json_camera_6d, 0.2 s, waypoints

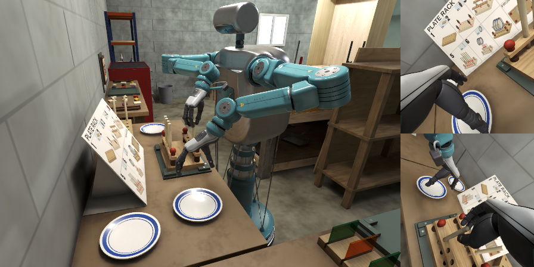R -26 -44 945, -4 92 38, -65 27 -72, 19, tips 15 30 124, 24 64 125, 7 64 125. L -15 115 778, -1 92 39, 95 -12 30, 96, tips 15 12 123, 21 -106 124, 4 -106 125. Base. Camera 516, 1 -92 -39
{"right": {"position": [-0.026, -0.044, 0.945], "rotation": [0.763, 0.276, -0.585, -0.645, 0.268, -0.716], "gripper": 0.019, "thumb": [0.015, 0.030, 0.124], "index": [0.024, 0.064, 0.125], "middle": [0.007, 0.064, 0.125]}, "left": {"position": [-0.015, 0.115, 0.778], "rotation": [-0.320, -0.374, 0.870, 0.947, -0.118, 0.298], "gripper": 0.096, "thumb": [0.015, 0.012, 0.123], "index": [0.021, -0.106, 0.124], "middle": [0.004, -0.106, 0.125]}, "base": [0.000, 0.000, 0.000]}

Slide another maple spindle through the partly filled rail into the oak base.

{"right": {"position": [-0.030, -0.074, 0.937], "rotation": [0.763, 0.277, -0.584, -0.645, 0.267, -0.716], "gripper": 0.024, "thumb": [0.016, 0.027, 0.124], "index": [0.024, 0.067, 0.125], "middle": [0.007, 0.066, 0.125]}, "left": {"position": [-0.015, 0.115, 0.778], "rotation": [-0.320, -0.374, 0.870, 0.947, -0.118, 0.298], "gripper": 0.096, "thumb": [0.015, 0.012, 0.123], "index": [0.021, -0.106, 0.124], "middle": [0.004, -0.106, 0.125]}, "base": [0.000, 0.000, 0.000]}
